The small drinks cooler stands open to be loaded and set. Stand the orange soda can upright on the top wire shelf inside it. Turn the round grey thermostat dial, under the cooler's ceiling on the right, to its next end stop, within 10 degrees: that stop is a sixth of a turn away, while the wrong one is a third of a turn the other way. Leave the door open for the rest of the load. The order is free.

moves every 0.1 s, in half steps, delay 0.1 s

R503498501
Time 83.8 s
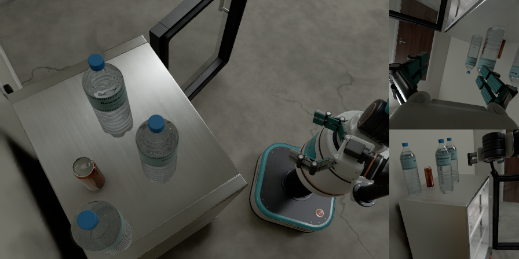C567 R585682324424532557440501420120e700634385

R496502500493500499500
R488508497482502495493
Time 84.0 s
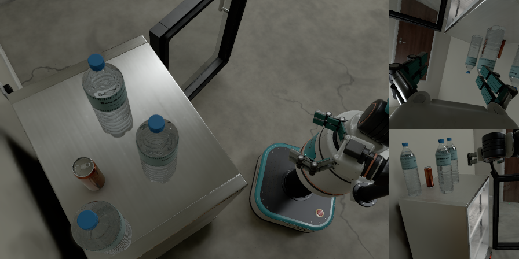C567 R585682324424532557440500420120e700634385

R472520493469504490500
R456530485454504486492
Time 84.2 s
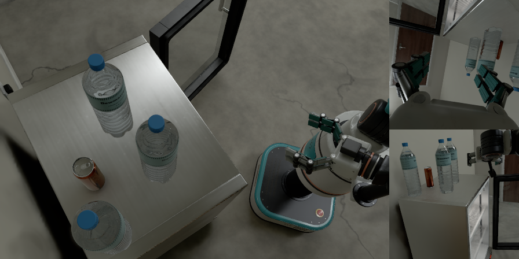C567 R583684323426539554439495421112e701634384

R442540481443502482500
R432546477439498482491
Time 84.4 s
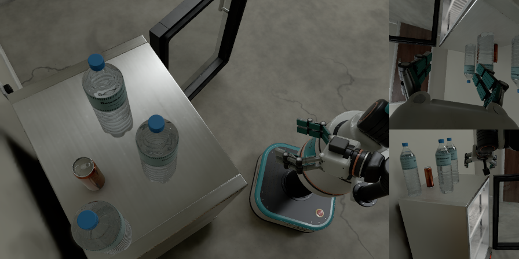C567 R577688321429553547437484424105e701634381

R426550473437492483500
R422550470438488485490
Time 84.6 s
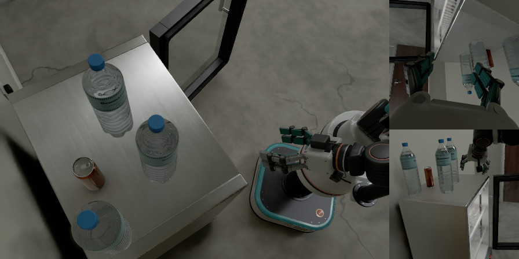C567 R569694318433567532436471429097e702633377

R419548469441482488500
R419546467446478492491
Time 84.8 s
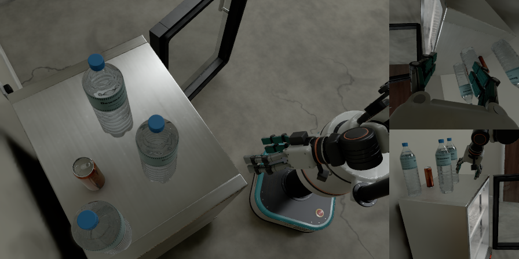C567 R560700315437576512437459434087e701632372

R423542467448478493500
R428538468451478494489
